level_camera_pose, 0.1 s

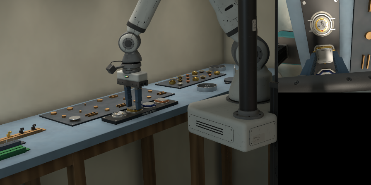R -46 424 1578, 0 100 0, -69 0 72, 37. Camera 454, -2 23 97, 100 6 0
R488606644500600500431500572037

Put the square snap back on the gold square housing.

R488606644500600500430500571052
